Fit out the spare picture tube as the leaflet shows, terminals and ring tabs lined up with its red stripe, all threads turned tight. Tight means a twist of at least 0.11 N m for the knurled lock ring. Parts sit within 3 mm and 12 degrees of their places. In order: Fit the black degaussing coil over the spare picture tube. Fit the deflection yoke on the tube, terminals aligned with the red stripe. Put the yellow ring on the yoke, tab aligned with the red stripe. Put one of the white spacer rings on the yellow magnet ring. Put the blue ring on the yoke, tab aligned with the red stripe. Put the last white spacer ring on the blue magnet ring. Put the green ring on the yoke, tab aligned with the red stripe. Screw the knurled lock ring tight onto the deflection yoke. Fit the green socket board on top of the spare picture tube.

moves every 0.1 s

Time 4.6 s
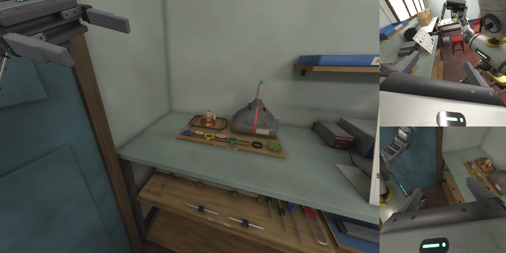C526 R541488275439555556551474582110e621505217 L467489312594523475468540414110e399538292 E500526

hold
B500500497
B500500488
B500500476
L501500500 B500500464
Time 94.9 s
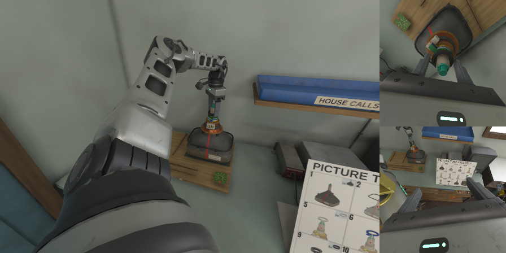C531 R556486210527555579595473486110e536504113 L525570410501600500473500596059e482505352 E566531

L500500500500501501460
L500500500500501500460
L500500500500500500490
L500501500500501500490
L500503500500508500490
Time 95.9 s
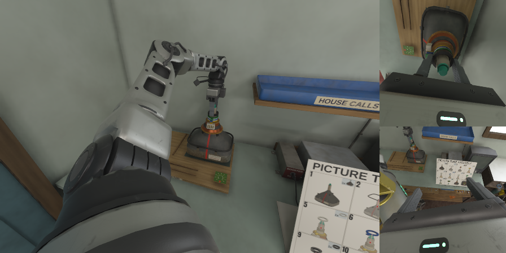C531 R556486210527555579595473486110e536504113 L526570410501600500549499587048e481507353 E566531

L500507500500557501500
L500507500500557501500
L500507500500557501500
L499507499500557501500
L499507499500557501500
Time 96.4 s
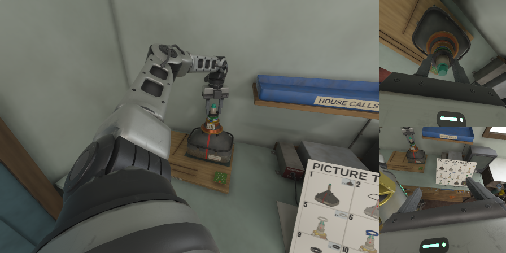C531 R556486210527555579595473486110e536504113 L526571410501600501600499502048e480509354 E566531

L499507499500557501500
L499507499499557501500
L499507499499557501500e498508502
L499507499500557502500e498508503
L499507499500557502500
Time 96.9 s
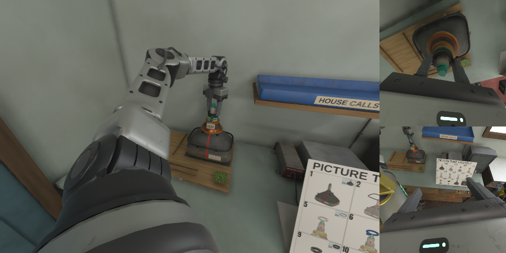C531 R556486210527555579595473486110e536504113 L526571410501600501561500420048e479511355 E566531

L499507500500556502500
L499507500500556502500
L499507500500557502500
L499507500501557501500
L499507500501557501500
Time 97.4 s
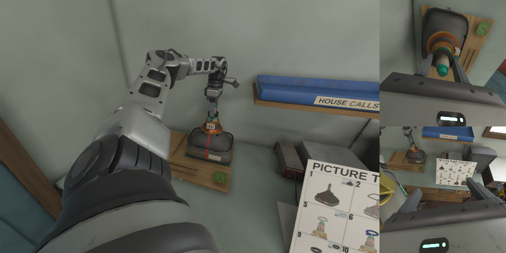C531 R556486210527555579595474486110e536504113 L526571410501600500453501412048e479512355 E566531

L499507500501557501500e496507502
L499507500501557501500
L499507500500557501500
L499507500500557501500
L499507500500554501500
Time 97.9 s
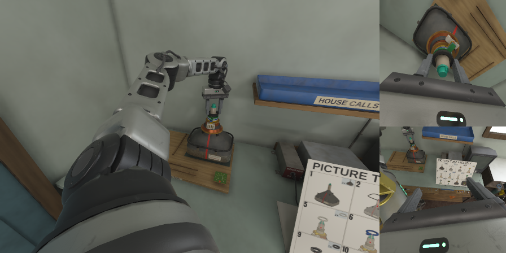C531 R556486210527555579595473486110e536504113 L526571410501600501400501496048e478514355 E566531

L499507500500541501500
L499507500500527501500
L499507500499513501500
L499507500499505501500
hold
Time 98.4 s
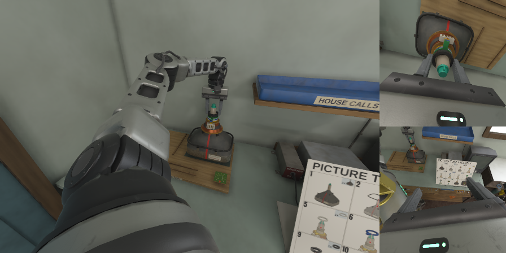C531 R556486210527555579595473486110e536504113 L526571410501600501405501530048e478514355 E566531

hold
L499503500
L499501500500500501511
L499500500
hold
hold
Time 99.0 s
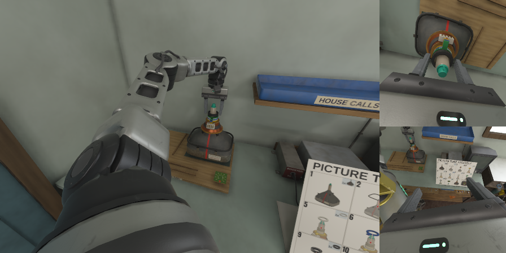C531 R556486210527555579595473486110e535504113 L525571410500600501405500530059e478514355 E566531

L500500500500496500500
L500500500500477500500
L501500500500457499500e501500501
L501500500500448499500
L499501500499446499500
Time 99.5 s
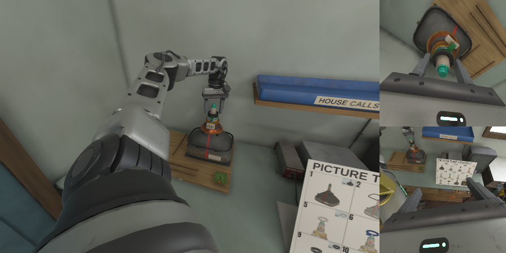C531 R556486210527555579595474486110e535504113 L525571410500600501402500478059e478513355 E566531

L500500500500445499500
L500500500500445500500e501500500
L500500500500445500500
L500500500500445500500
L501500500500446499500
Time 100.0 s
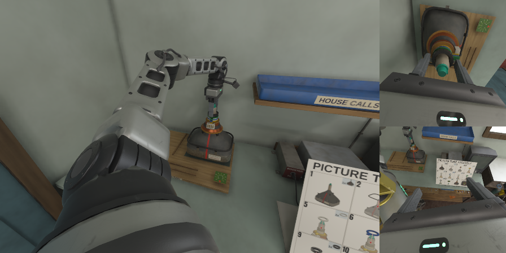C531 R556486210527555579595473486110e535504113 L525571409500600500468500405059e478512355 E566531

L500500500500446499500
L500500500500445500500e501499500
L500500500500445500500
L499501500500445500500
L500500500500445499500
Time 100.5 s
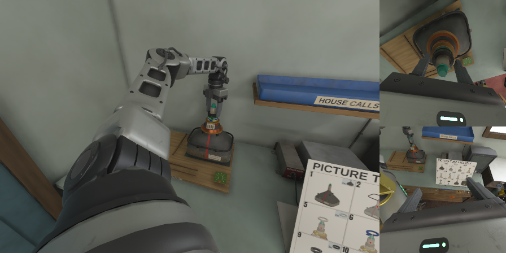C531 R556486210527555579595474486110e535504113 L525571410500600500563500423059e479511354 E566531

L500500500500445499500
L500500500500446500500
L500500500500446500500e501499500
L500500500500445500500
L500500500500445499500
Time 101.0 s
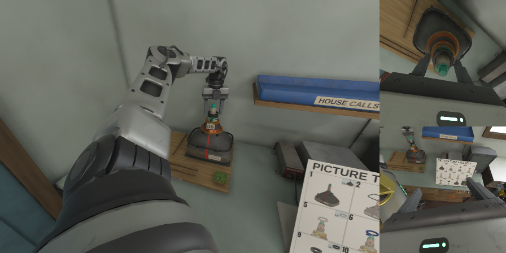C531 R556486210527555579595474486110e536504113 L525571409500600500599500513059e479510354 E566531

L500499500500445499500
L500500500500446500500
L500500500500446500500
L500500500500445500500e502499499
L500500500500445499500
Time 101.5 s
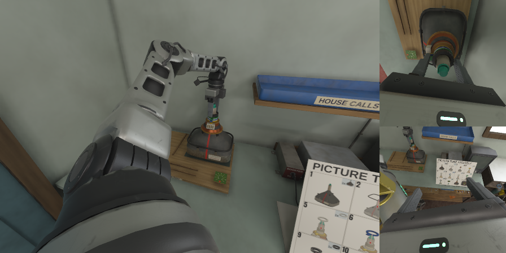C531 R556486210527555579595474486110e535504113 L525571409500600501550499586059e481508353 E566531

L500500500500445499500
L500500500500449499500
L500500500499468500500
hold
L500500500500498500500
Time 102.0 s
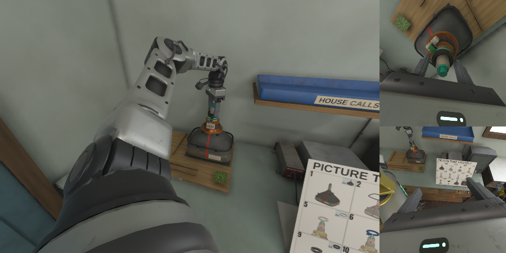C531 R556486210527555579595474486110e535503113 L525571410500600500473500596059e482506353 E566531

L500500500500500500460
L500500500500501500460
L500500500500501500460
L500500500500500500490
L500501500500501500490
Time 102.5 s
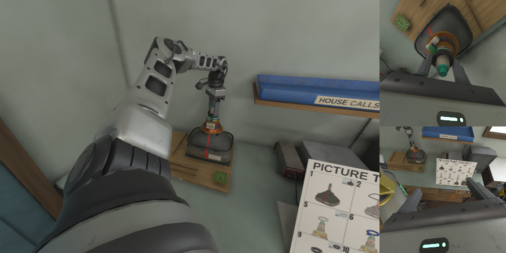C531 R556486210527555579595474486110e535503113 L525571410500600500473500596049e482506353 E566531

L500503500500508500490
L500506500500517500500
L500507500500533500500
L500507500500548501500
L500507500500556501500
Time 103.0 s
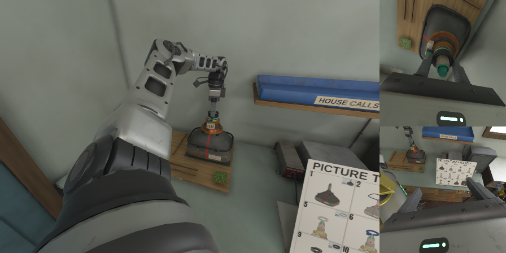C531 R556486210527555579595473486110e536504113 L526571410501600500529500596049e482507353 E566531

L500507499500557501500e494508503
L500507499500557501500
L500507499500557500500
L500507499500557500500
L500507499500557501500
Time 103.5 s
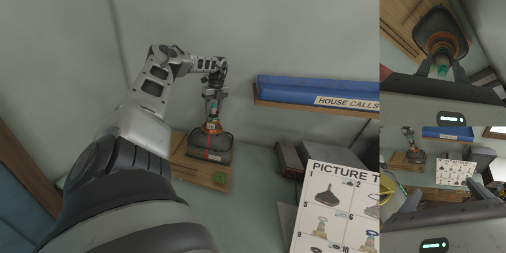C531 R556486210527555579595473486110e536504113 L526571410501600501597499523049e480509354 E566531

L500507499500557501500
L499507499499557501500
L499507499499557501500
L499507499500557501500e497507503
L499507499500557502500e497508502
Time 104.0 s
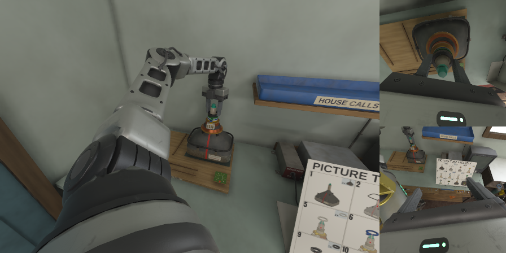C531 R556486210527555579595473486110e536504113 L526571410502600501569499427049e479511355 E566531

L499507499500557502500
L499507499500557502500
L499507500500557502500
L499507500501557502500
L499507500501557501500
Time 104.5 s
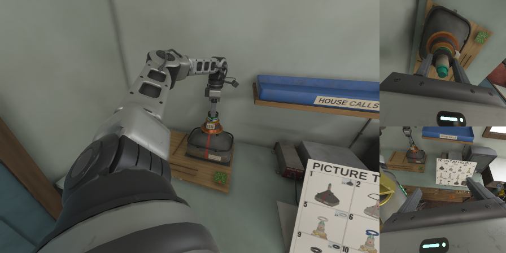C531 R556486210527555579595473486110e536504113 L526571410501600500482500402049e479512355 E566531

L499507500501557501500
L499507500501556501500
L499507501500556501500e497507501
L499507501500557500500
L499507501500557500500
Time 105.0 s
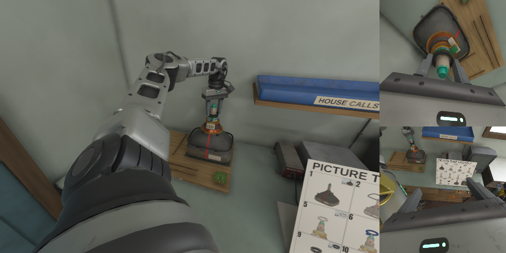C531 R556486210527555579595474486110e536504113 L526572410501600500403501476049e478514355 E566531

L499507501500554500500
L499507501500542500500
L500507501500527501500
L500507501500513501500
hold
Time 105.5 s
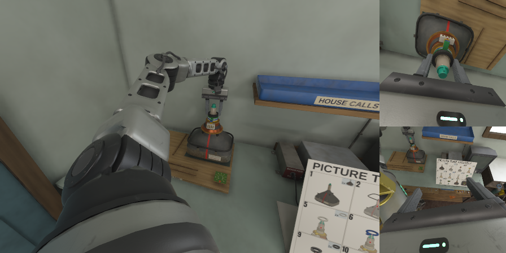C531 R556486210527555579595473486110e536504113 L526572410501600500404501529049e478514356 E566531

hold
L500504501
L500501501500500500510
L500500501
hold
hold
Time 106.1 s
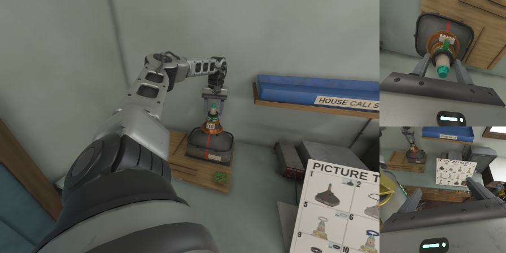C531 R556486210527555579595474486110e535504113 L525572410501600500404501529059e478514355 E566531

L500500499500497501500
L500500500500478500500
L500500500500457500500
L499500500500447500500e499501500
L500500500500446500500
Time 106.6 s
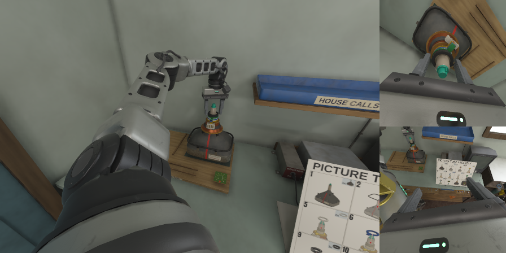C531 R556486210527555579595474486110e535504113 L525571410500600501403500478059e478514355 E566531

L500501500500445499500
L500500500500445499500
L500500500500445499500
L500500501500446500500
L500500500500446500500e501500500
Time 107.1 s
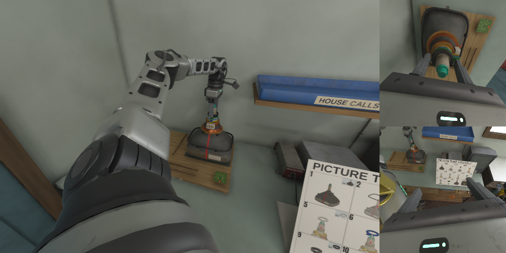C531 R556486210527555579595473486110e535504113 L525572410500600500467500405059e478512355 E566531

L500500500500445500500
L500501500500445499500
L500500500500445499500
L500500499500446500500
L500500500500446500500
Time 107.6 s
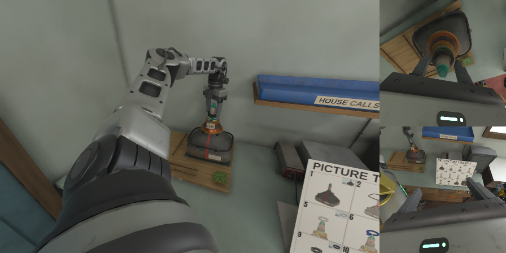C531 R556486210527555579595473486110e535504113 L525572410500600500555500417059e479511354 E566531

L500500500500445499500e500499501
L500500501500445499500
L500500500500445500500
L500500500500445500500
L500500500500446500500
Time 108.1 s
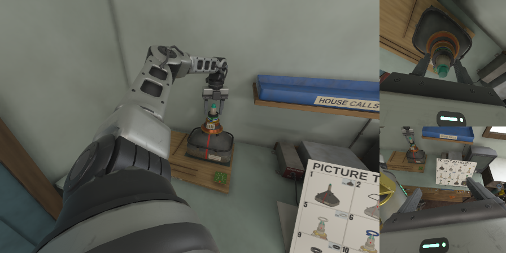C531 R556486210527555579595474486110e535504113 L525572410500600501599500513059e479510354 E566531

L500500500500446499500e500499500
L500500500500445499500
L500500500499445500500
L500499500499445500500
L500500500500445500500
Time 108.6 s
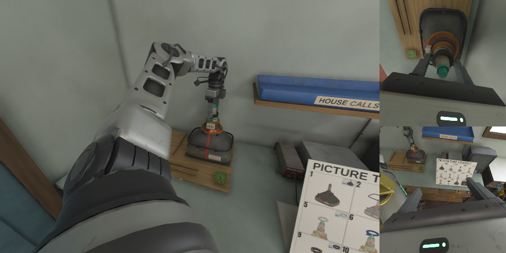C531 R556486210527555579595473486110e535504113 L525572410500600500550500587059e481508353 E566531

L500500500500446500500
L500500500500449499500e500498499
L500500500500468500500
L500501499500488500500
L500500500
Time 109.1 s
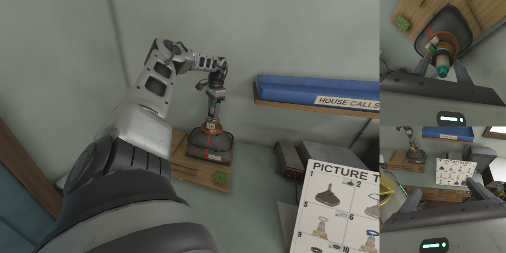C531 R556486210527555579595473486110e535503113 L525571410500600500473500596059e482506353 E566531

L500500500500501500460
L500500500500501500460
L500500500500500500460
L500500500500500500490
L500501500500501500490
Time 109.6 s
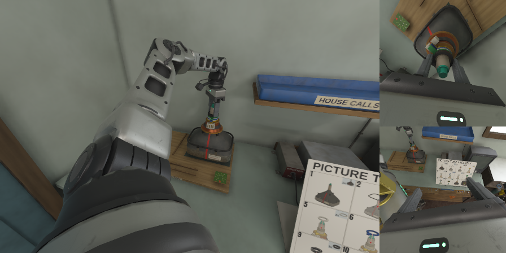C531 R556486210527555579595474486110e535503113 L525571410500600501473500596048e481506353 E566531

L500506500500508500490
L500512500500517500500
L500513500500531500500
L500513500500544501500
L500513500499550501500
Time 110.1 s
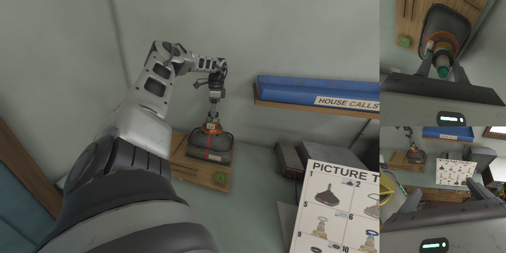C531 R556486210527555579595473486110e536504113 L526572410501600501525499597048e481508354 E566531

L500513500499551501500
L500513499500551501500
L500513499500551501500e494508503
L500513499499551501500e496509503
L500513499499551501500e498508503
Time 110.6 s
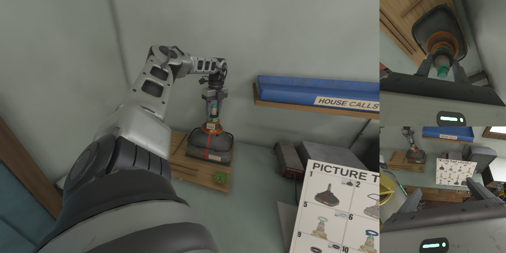C531 R556486210527555579595473486110e536504113 L526572410501600501593498537048e480510355 E566531

L499513499499551501500e497507502
L499513499499551502500e497507501
L499513499499551502500
L499513499499551502500
L499513499499551502500
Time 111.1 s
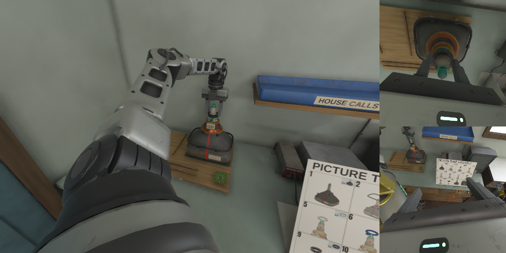C531 R556486210527555579595473486110e536504113 L526572410501600501585500448048e479511355 E566531

L499513499499549501500
L499513499499543501500
L499513499499535501500
L499512499499525501500
L498512499499518502500
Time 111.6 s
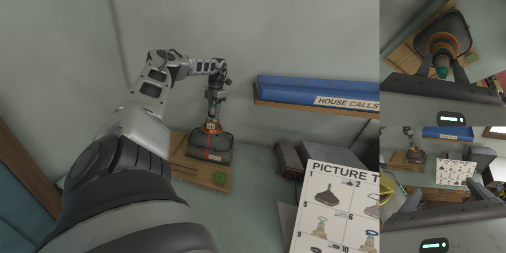C531 R556486210527555579595473486110e536504113 L526572410502600501538500407048e479512355 E566531

L498512499499514502500
L498512499500512501500
L499512499500509501500
L499512500499507501500
L499512500499505501500
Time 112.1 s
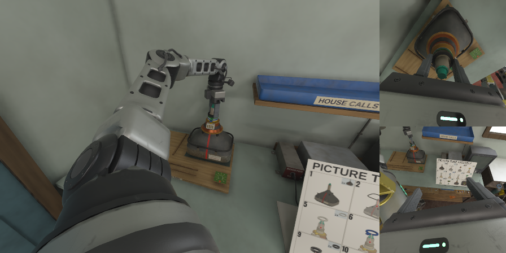C531 R556486210527555579595473486110e536504114 L526572410502600501523501403048e479512355 E566531

hold
hold
L499505500
L499499500499502501511
L499498500
hold
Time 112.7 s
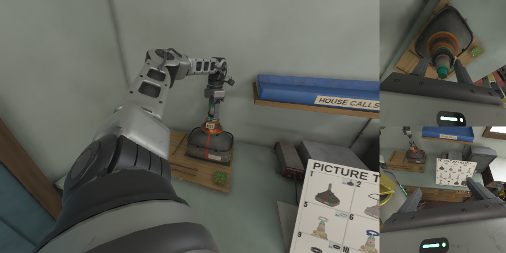C531 R556486210527555579595474486110e535504113 L525572410501600500521500402059e478512354 E566531

hold
L500500500
hold
hold
L495493499e493501500
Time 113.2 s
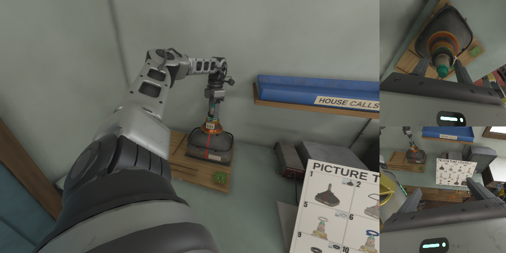C531 R556486210527555579595474486110e535504113 L525571410501600500520500402059e478512355 E566531

L489486496500499500500e484500500
L478487490500495499500e465505499
L470494482501491497500e447517498
L473506474501488495500
L484515469502486494500
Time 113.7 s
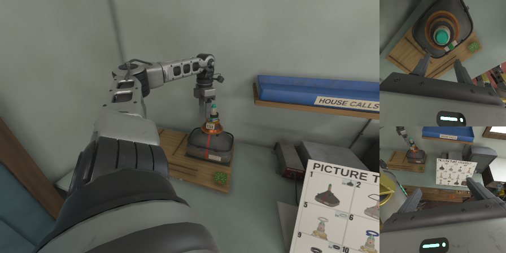C531 R556486210527555579595473486110e536504113 L514568402505600502532500405059e458520354 E566531

L496521468502485494500
L503524469503484493503
L506525470503484494500
L508526471503484494500
L510527473504484494500
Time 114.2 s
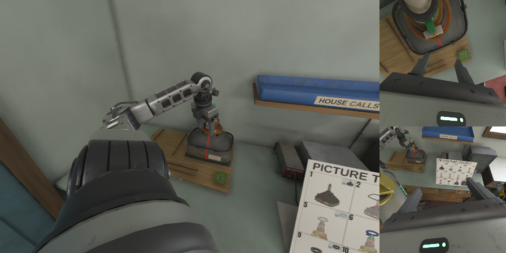C531 R556486210527555579595474486110e536504113 L516582384516598513560501420062e446549348 E566531

L512527474504484494503
L513527475504484495500
L514528475504484495500
L515529476505484495500e497508495
L515529477505484495500
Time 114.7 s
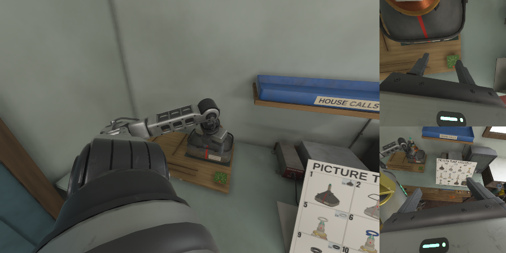C531 R556486210527555579595473486110e536504113 L523597371519594527581501442065e444559343 E566531

L515529478506484496500
L515530479506484496500
L513529482505485497500
L511527485504487497500
L508522489504491498500
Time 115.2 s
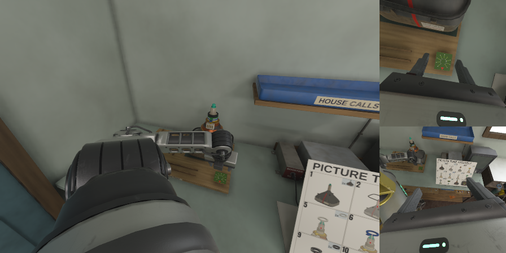C531 R556486210527555579595473486110e535504113 L531612361515590541594500465065e450565343 E566531

L504516493503494499500
L501509497
hold
hold
hold
L501511500
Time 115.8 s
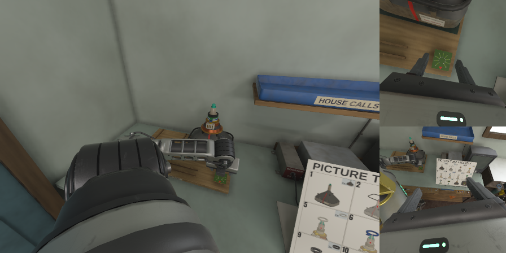C531 R556486210527555579595474486110e536504113 L531615360514589543595500469065e452569341 E566531

L501522501
L501524501
L500519500
L500511500500500499500
L500504500
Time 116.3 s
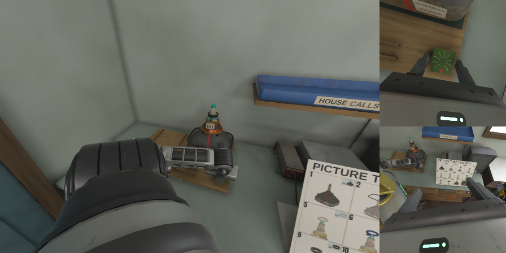C531 R556486210527555579595474486110e536504113 L532625360514589543595500469065e452573339 E566531

hold
L500500500500500500460
L500500500500500500460
L500500500500500500460
L500500500500500500490
L500500500500500500490
L500500500500500500490
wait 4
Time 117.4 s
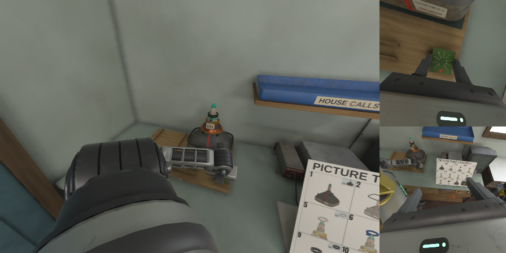C531 R556486210527555579595474486110e536504113 L532625360515589543595500469053e452573339 E566531

L500489501
L499476502
L499463506
L498456509
L497452513
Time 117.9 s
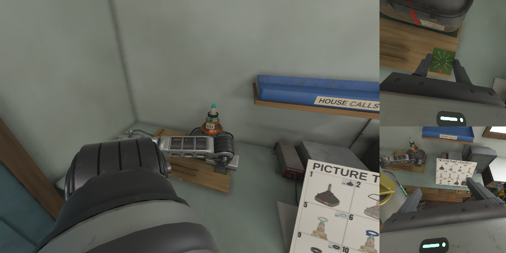C531 R556486210527555579595474486110e536504113 L531611363515589543595500469053e451566343 E566531

L496451516
L495451518
L495452519
L495454521
L494454523
